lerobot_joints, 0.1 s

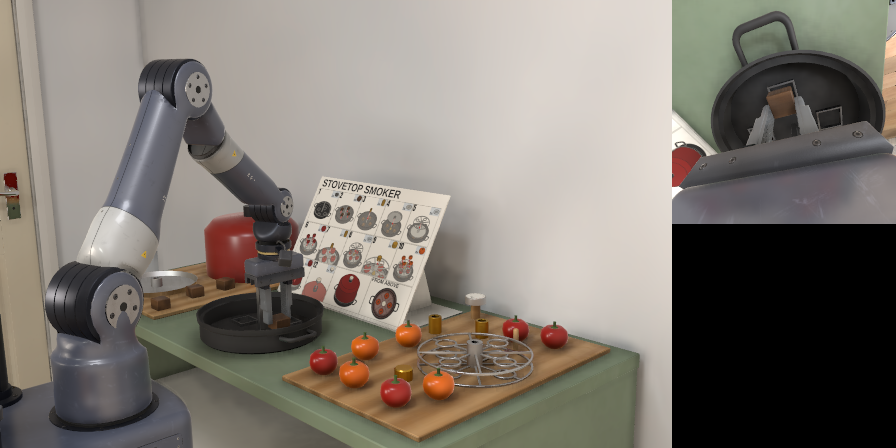R joints -18 39 90 0 51 -69, 488 138 54, 1 0 -100, -100 6 -1, 32. Torso joints 512. Base. Camera -413 -1142 562, 62 75 -20, 77 -64 -3
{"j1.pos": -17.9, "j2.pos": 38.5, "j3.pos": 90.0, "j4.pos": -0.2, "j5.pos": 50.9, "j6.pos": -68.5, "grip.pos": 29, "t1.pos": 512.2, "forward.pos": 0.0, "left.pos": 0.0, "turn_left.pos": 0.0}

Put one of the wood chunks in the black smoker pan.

{"j1.pos": -18.4, "j2.pos": 40.2, "j3.pos": 90.4, "j4.pos": -0.2, "j5.pos": 48.9, "j6.pos": -68.1, "grip.pos": 24, "t1.pos": 512.2, "forward.pos": 0.1, "left.pos": -0.2, "turn_left.pos": 0.0}
